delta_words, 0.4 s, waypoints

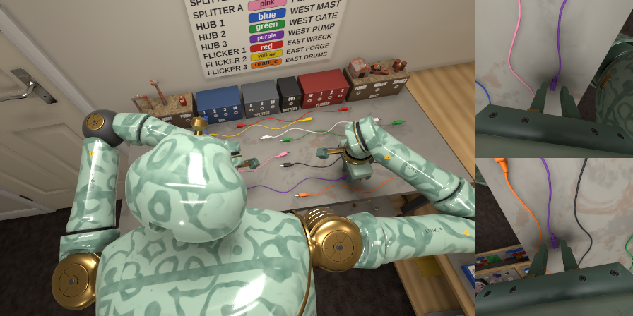R 278 658 313, 14 99 2, -11 0 99, 26. L -107 657 269, -17 98 -2, 12 0 -99, 26. Base. Camera 692, -8 86 51, 100 9 0

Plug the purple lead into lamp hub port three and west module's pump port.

R right 1 down 21 away 1 tipleft 3 L left 3 down 20 away 1 ccw 1 B500500500
